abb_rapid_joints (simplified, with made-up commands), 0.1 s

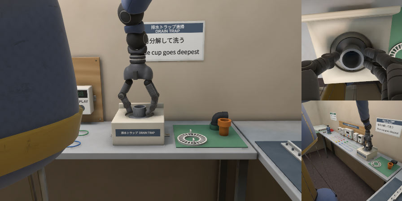R joints 109 -19 -135 84 -40 23 -106, 697 288 108, 0 0 -100, 52 -85 0, 55, tips 0 -39 177, 15 38 178, -15 38 178. Torso joints 842. Base. Camera 37 -368 373, 72 65 -24, 67 -75 -2
MoveAbsJ [109.4,-18.8,-135.1,83.9,-40.1,22.7,-105.8], v10, fine, tool0;
g_MoveTo 55.3;
Set_thumb [0.0,-39.4,176.7];
Set_index [15.2,38.5,178.3];
Set_middle [-15.2,38.5,178.1];
Set_torso [842.3];
Set_base [0.0,0.0,0.0];

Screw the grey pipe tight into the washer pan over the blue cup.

MoveAbsJ [109.1,-18.4,-134.4,83.8,-41.1,22.4,-106.5], v30, fine, tool0;
g_MoveTo 55.6;
Set_thumb [0.0,-39.9,176.7];
Set_index [15.2,38.6,178.3];
Set_middle [-15.2,38.2,178.1];
Set_base [0.2,-0.1,0.0];
